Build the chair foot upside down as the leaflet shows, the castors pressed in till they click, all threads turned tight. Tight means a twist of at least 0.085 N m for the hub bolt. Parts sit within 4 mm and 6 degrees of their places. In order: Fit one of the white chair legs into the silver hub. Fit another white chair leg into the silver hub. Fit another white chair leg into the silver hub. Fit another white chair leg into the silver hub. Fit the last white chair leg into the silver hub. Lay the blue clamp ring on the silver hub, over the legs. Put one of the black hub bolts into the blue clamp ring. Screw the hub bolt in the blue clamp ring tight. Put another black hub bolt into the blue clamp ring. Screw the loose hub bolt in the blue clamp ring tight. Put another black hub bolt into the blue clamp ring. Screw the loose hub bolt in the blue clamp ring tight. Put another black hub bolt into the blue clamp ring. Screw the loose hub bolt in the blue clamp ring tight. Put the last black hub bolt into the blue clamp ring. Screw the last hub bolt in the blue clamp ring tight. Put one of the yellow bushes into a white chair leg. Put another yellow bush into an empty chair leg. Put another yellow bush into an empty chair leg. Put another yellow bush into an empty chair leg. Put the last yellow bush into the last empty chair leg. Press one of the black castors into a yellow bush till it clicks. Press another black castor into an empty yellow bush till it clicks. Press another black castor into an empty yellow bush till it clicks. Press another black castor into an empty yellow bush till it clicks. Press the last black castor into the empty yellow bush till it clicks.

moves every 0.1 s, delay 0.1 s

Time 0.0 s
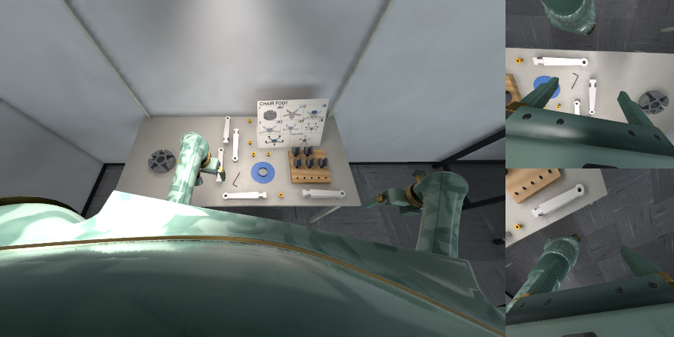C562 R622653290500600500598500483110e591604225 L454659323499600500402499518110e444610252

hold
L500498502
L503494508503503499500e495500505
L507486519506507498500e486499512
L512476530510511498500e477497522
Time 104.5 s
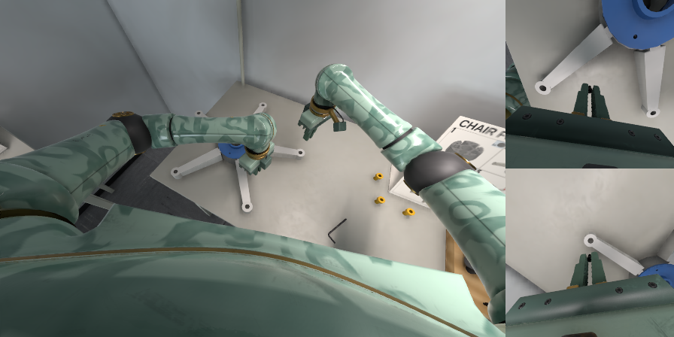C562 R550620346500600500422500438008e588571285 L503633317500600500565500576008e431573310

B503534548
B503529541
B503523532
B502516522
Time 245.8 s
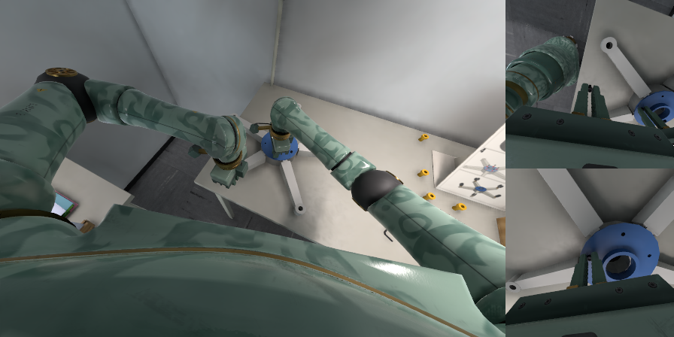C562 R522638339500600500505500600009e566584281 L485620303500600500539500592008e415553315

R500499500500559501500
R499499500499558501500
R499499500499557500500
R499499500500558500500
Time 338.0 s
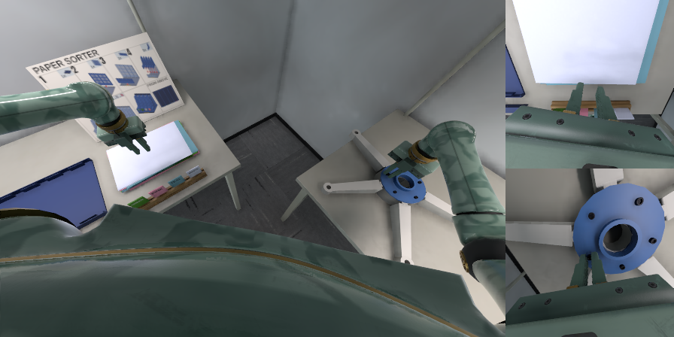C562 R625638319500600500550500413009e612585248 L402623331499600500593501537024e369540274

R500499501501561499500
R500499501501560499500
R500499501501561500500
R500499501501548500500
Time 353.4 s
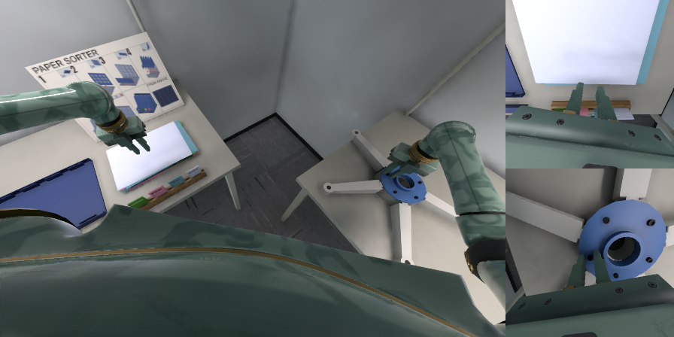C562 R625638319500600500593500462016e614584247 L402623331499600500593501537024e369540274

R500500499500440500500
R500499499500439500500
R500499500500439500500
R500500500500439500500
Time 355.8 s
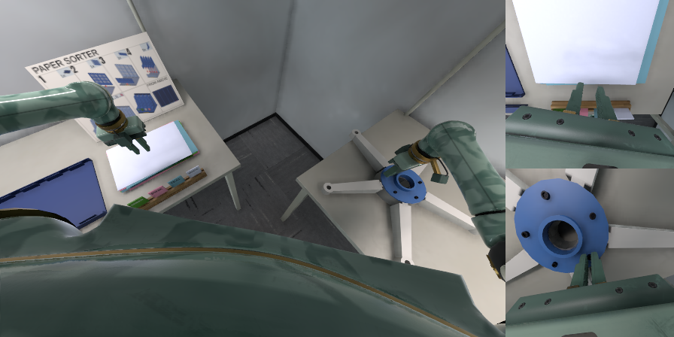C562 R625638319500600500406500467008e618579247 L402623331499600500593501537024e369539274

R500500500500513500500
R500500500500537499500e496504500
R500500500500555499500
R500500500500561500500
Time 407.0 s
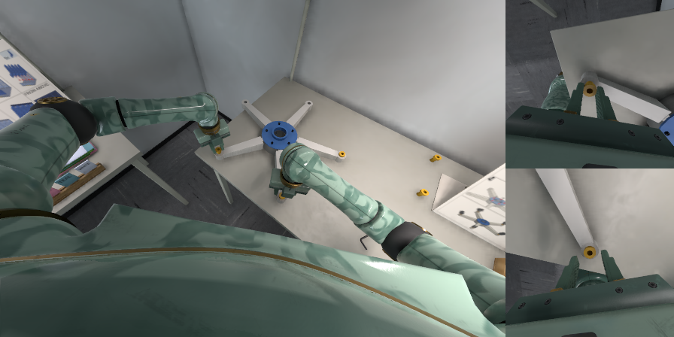C562 R527638299500600500598500481042e584598257 L464641345501600500587500548023e406562308

hold
L499505500
L499511500
L500511500
L500507500
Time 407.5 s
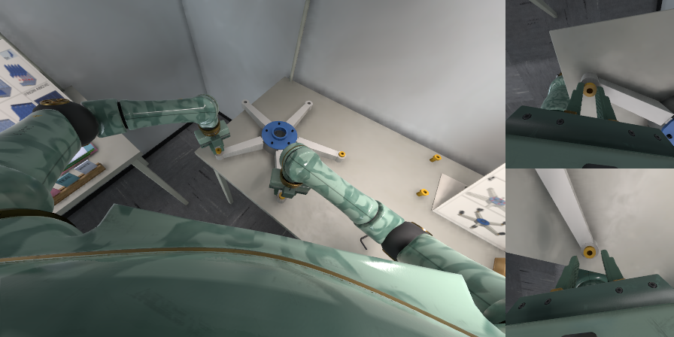C562 R527638299500600500598500481042e584598257 L464643345500600500587500548023e407563308

hold
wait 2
L500501499
L500500500500500500519
hold
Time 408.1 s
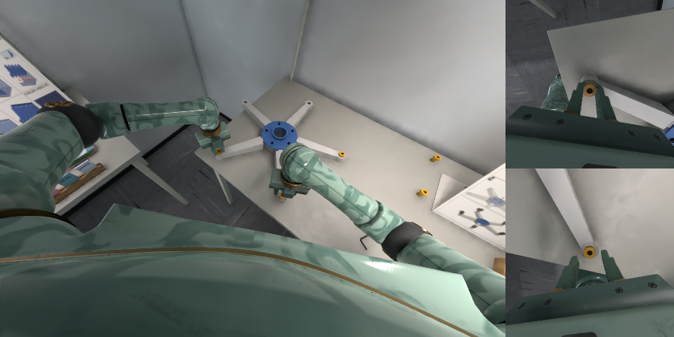C562 R527638299500600500598500481042e584598257 L464644345500600500587500549023e407564308

hold
hold
hold
L500499499
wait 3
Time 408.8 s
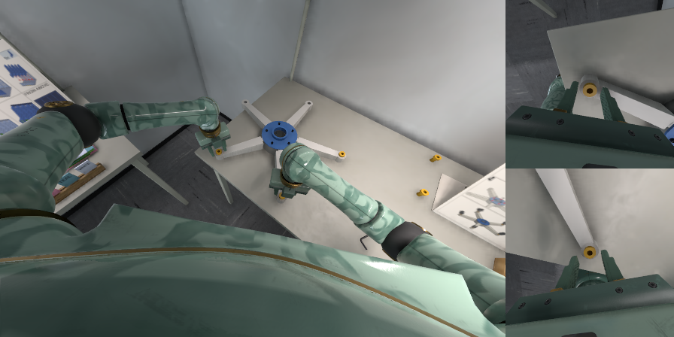C562 R527638299500600500598500481042e584598257 L464644345500600500587500548042e407564308

R512499499500497500492 L500493500
R526499498500494500500 L500486500
R541499497500490500500 L500484499
R552500496500488500500e537491478 L500487499
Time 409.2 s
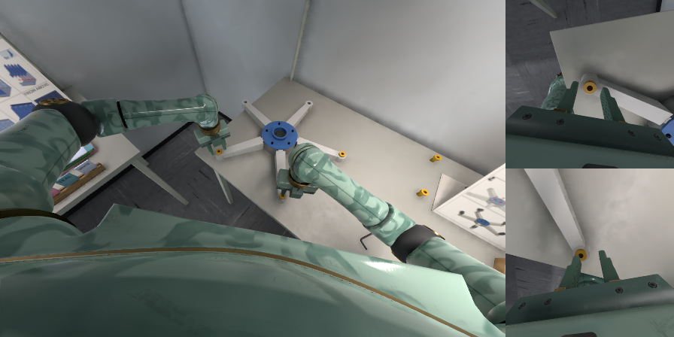C562 R534637299500600500599500487034e589597256 L464641345500600500587500549042e406562308

R559499497500486500500e539488474 L500493500
R561499497500485500500e539485473
R561499498500485500500e536482474
R562499500500485499500e533480475
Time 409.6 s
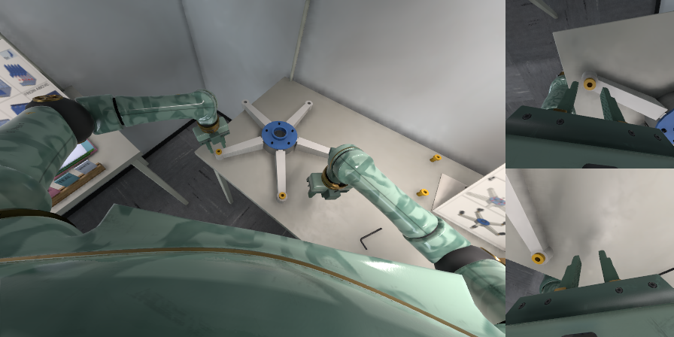C562 R562637298499600500599501510034e609590243 L464638345500600500587500549042e405561308

R561499501500485499500e528479478
R562499502500485500500e525479479
R562499504500485500500
R561499505500485500500
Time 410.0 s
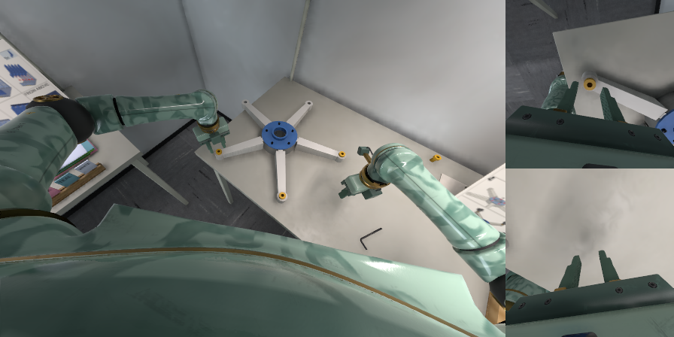C562 R588636299499600500595501531034e620582234 L464638345500600500587500549042e405561308

R562499506500485499500
R561499506500485499500
R561498507501485499500e508490496
R561498508501485500500
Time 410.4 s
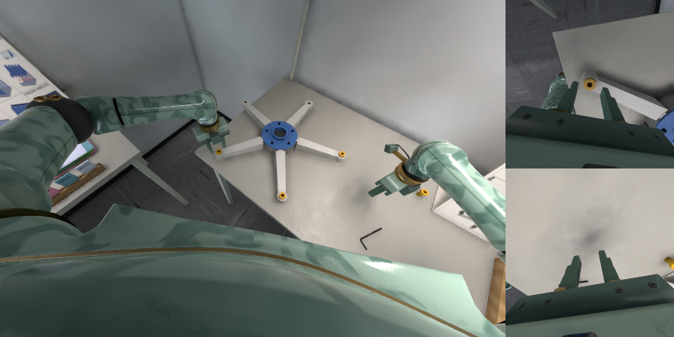C562 R614636302500600500586500551034e625575231 L464638345500600500587500549042e405561308

R561499508500485500500
R561498509500485499500
R558498508501486499500
R552499507501487499500
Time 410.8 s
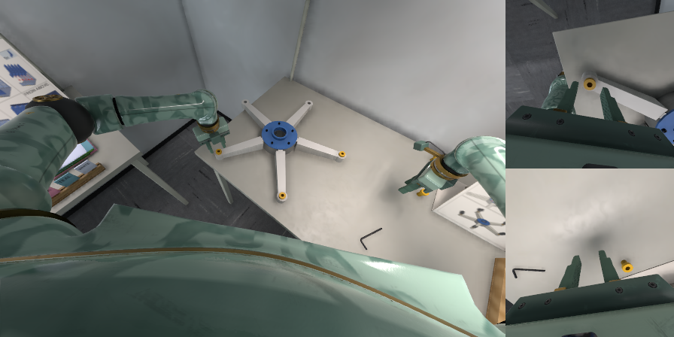C562 R639635306499600500573501568034e626572235 L464638345500600500587500549042e405561308

R540499505500490499500 L500499499
R526499504500493498500
R513499502
hold
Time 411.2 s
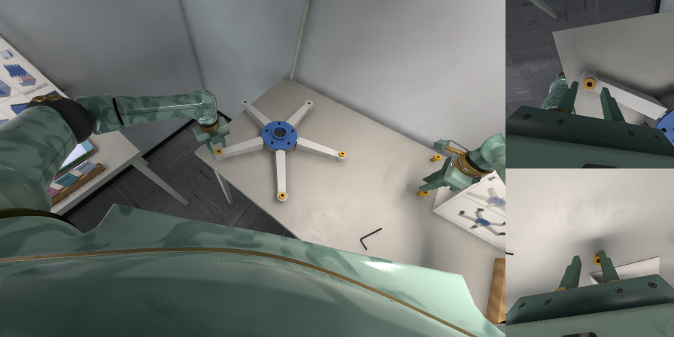C562 R651635307500600500566500575034e626571240 L464638344500600500587500549042e405561308

hold
R499500500500500500500
hold
hold
hold
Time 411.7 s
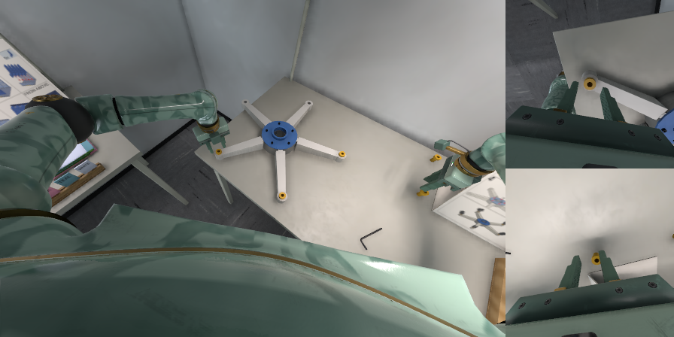C562 R651635308500600500566500575034e626572240 L464638345500600500587500549042e405561308

hold
hold
R499500501
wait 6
R507506496
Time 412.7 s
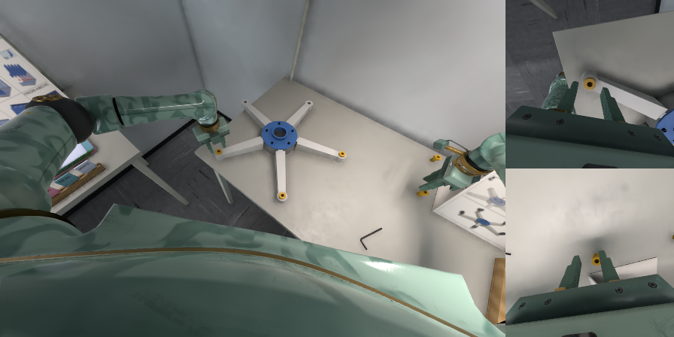C562 R651635308500600500566500575034e625572241 L464638345500600500587500549042e405561308

R514512493
R516516492500499500500
R514514493
R510512495
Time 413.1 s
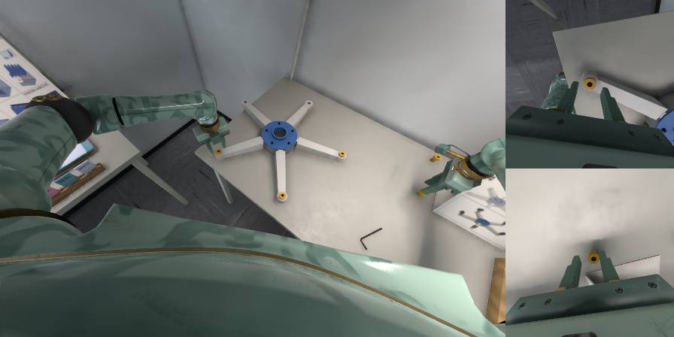C562 R656640305499600500565501576034e624573242 L464638345500600500587500549042e405561308

R507510497
R504510498
R502509499
R500505499
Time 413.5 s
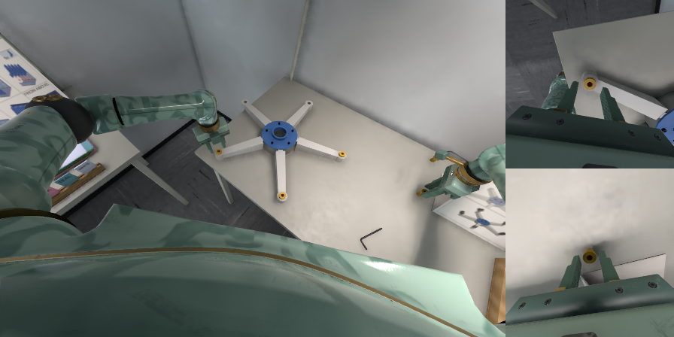C562 R659645304500600500565500576034e623574244 L464638345500600500587500549042e405561308

hold
hold
R500500500
R500500500500500500466
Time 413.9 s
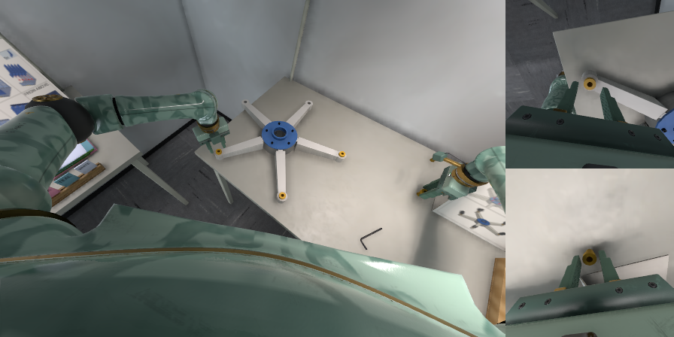C562 R659646304500600500565500576034e623574244 L464638345500600500587500549042e405561308

hold
hold
hold
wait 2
R498488500
